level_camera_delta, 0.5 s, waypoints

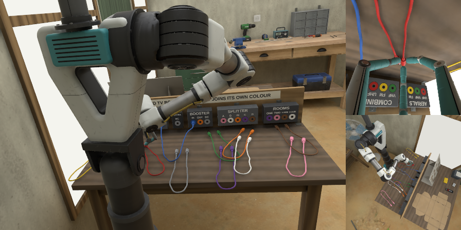R -211 576 1040, -20 82 53, -96 -28 8, 16, tips 0 -14 199, 12 7 200, -12 7 199. Base. Camera 616, -5 40 92, 99 11 0

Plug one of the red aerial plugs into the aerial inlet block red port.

R499527501501501500484t500509500i492495500m506497500 B500500500
